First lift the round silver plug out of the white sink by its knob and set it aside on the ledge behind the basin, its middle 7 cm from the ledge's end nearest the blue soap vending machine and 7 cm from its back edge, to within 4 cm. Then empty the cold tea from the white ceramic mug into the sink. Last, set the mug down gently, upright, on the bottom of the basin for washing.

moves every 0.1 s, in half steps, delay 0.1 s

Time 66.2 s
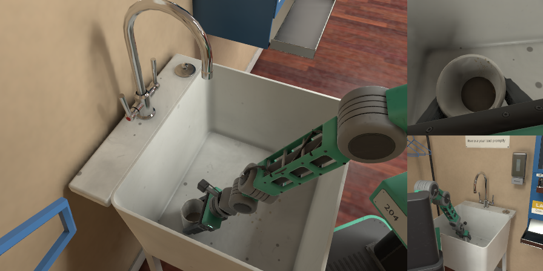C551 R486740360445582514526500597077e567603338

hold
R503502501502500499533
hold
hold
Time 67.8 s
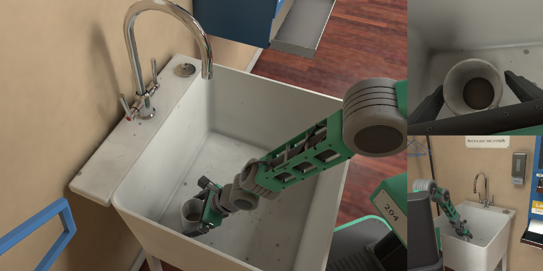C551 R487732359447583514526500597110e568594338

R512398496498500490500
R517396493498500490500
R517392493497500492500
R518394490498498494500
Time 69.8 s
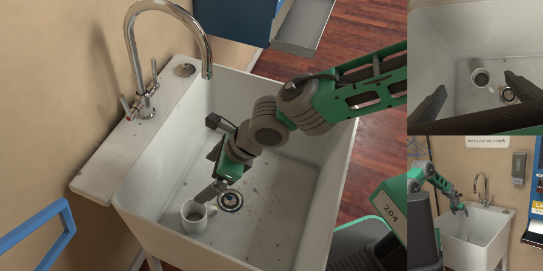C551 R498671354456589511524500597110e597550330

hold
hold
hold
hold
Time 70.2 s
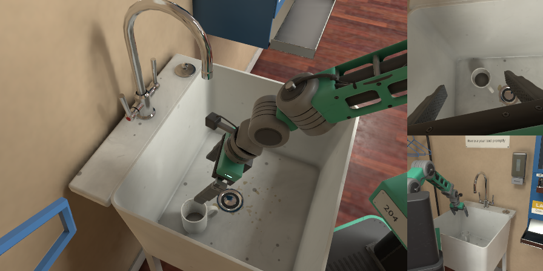C551 R498671354456589511524500597110e597550330

hold
hold
hold
hold
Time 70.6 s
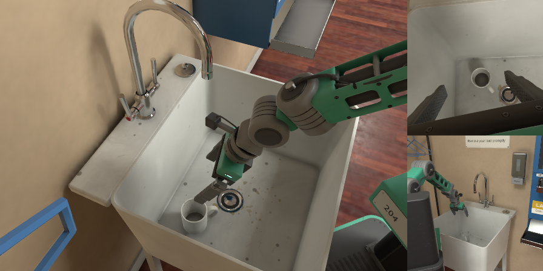C551 R498671354456589511524500597110e597550330

done
